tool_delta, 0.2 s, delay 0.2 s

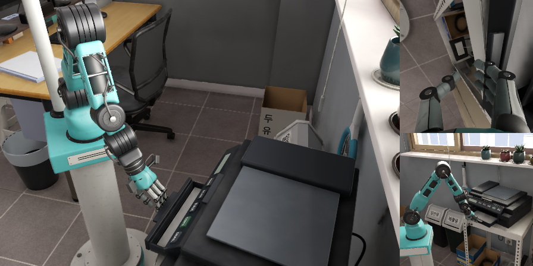R -134 765 699, 36 92 -18, 83 -40 -38, 22, tips 0 -17 122, 19 19 124, 0 19 124, -19 19 124. Camera 795, 0 59 81, 100 0 0

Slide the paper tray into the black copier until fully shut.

R499562527493500500502t500499500i500501500m500500499r500498499
